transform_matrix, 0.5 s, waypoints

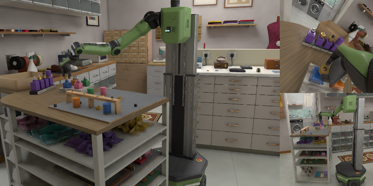R 505 -622 990, 2 0 -100, -4 -100 0, 14, tips 15 27 124, 15 67 125, 7 44 66, -10 42 59. Base. Camera 1714 593 1260, -86 -46 -24, -47 89 -2
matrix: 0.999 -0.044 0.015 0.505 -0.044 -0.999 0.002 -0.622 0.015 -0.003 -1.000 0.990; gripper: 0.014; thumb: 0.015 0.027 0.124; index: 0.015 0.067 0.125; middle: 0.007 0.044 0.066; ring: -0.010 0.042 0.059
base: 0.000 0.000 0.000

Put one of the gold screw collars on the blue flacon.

matrix: 0.999 -0.043 0.015 0.502 -0.043 -0.999 0.002 -0.622 0.015 -0.003 -1.000 0.982; gripper: 0.000; thumb: 0.015 0.032 0.123; index: 0.015 0.062 0.124
